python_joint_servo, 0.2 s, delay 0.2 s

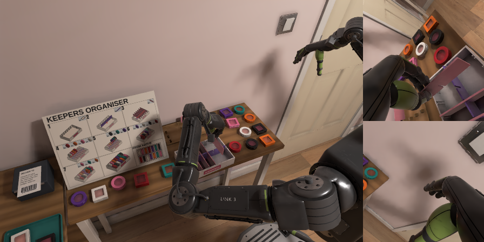R joints 72 65 -33 114 -107 102 -144, 450 -332 1078, 0 0 -100, 100 0 0, 96, tips 15 -12 123, 21 106 124, 4 106 125, -13 107 122, -28 104 102. L joints 57 42 -49 97 90 -78 -59, 491 136 882, 24 -3 -97, 15 99 1, 0, tips 15 -41 124, 24 -55 125, 7 -54 125, -10 -42 56, -22 -41 51. Torso joints 354. Base. Camera -24 613 1621, 61 -39 -69, -54 -84 -1
right.servo_j([1.250, 1.129, -0.571, 1.986, -1.872, 1.783, -2.510])
right.gripper.move(0.096)
right.move_thumb(0.015, -0.012, 0.123)
right.move_index(0.021, 0.106, 0.124)
right.move_middle(0.004, 0.106, 0.125)
right.move_ring(-0.013, 0.107, 0.122)
right.move_little(-0.028, 0.104, 0.102)
left.servo_j([0.995, 0.728, -0.855, 1.692, 1.577, -1.353, -1.035])
left.gripper.move(0.000)
left.move_thumb(0.015, -0.041, 0.124)
left.move_index(0.024, -0.055, 0.125)
left.move_middle(0.007, -0.054, 0.125)
left.move_ring(-0.010, -0.042, 0.056)
left.move_little(-0.022, -0.041, 0.051)
torso.move(0.354)
base.move(0.000, 0.000, 0.000)

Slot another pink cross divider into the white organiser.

right.servo_j([1.250, 1.129, -0.572, 1.986, -1.874, 1.783, -2.510])
left.servo_j([0.967, 0.769, -0.842, 1.732, 1.594, -1.350, -1.035])
left.move_thumb(0.016, -0.053, 0.121)
left.move_index(0.023, -0.049, 0.123)
left.move_middle(0.006, -0.049, 0.123)
left.move_little(-0.021, -0.041, 0.051)
